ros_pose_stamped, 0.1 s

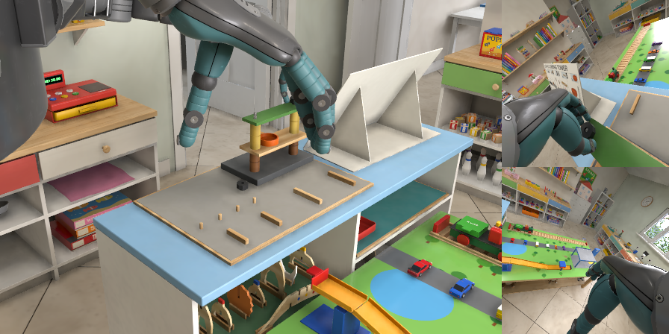R 388 -361 485, 0 0 -100, 100 0 0, 96, tips 15 -12 123, 21 106 124, 4 106 125, -13 107 122. L 576 565 193, -1 1 -100, -98 -19 1, 34, tips 15 -22 125, 24 -71 125, 6 -71 125, -10 -40 66. Base. Camera 351 -829 682, 7 89 -44, 100 -7 1
right_pose: {position: {x: 0.3877, y: -0.3612, z: 0.4847}, orientation: {x: -0.707, y: -0.707, z: 0.000, w: 0.001}}
right_gripper: {position: 0.0960}
right_thumb: {thumb_x: 0.0149, thumb_y: -0.0120, thumb_z: 0.1231}
right_index: {index_x: 0.0211, index_y: 0.1056, index_z: 0.1242}
right_middle: {middle_x: 0.0040, middle_y: 0.1063, middle_z: 0.1253}
right_ring: {ring_x: -0.0125, ring_y: 0.1067, ring_z: 0.1216}
left_pose: {position: {x: 0.5761, y: 0.5653, z: 0.1927}, orientation: {x: -0.771, y: 0.637, z: 0.005, w: 0.000}}
left_gripper: {position: 0.0345}
left_thumb: {thumb_x: 0.0149, thumb_y: -0.0217, thumb_z: 0.1245}
left_index: {index_x: 0.0239, index_y: -0.0709, index_z: 0.1251}
left_middle: {middle_x: 0.0059, middle_y: -0.0714, middle_z: 0.1253}
left_ring: {ring_x: -0.0103, ring_y: -0.0400, ring_z: 0.0655}
base: {forward: 0.0000, left: 0.0000, turn_left: 0.000}

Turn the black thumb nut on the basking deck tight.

right_pose: {position: {x: 0.3876, y: -0.3612, z: 0.4850}, orientation: {x: -0.707, y: -0.707, z: 0.000, w: 0.000}}
left_pose: {position: {x: 0.5773, y: 0.5654, z: 0.1932}, orientation: {x: -0.871, y: 0.491, z: 0.001, w: 0.001}}
left_thumb: {thumb_x: 0.0150, thumb_y: -0.0210, thumb_z: 0.1246}
left_index: {index_x: 0.0239, index_y: -0.0706, index_z: 0.1251}
left_middle: {middle_x: 0.0059, middle_y: -0.0720, middle_z: 0.1253}
left_ring: {ring_x: -0.0102, ring_y: -0.0400, ring_z: 0.0656}
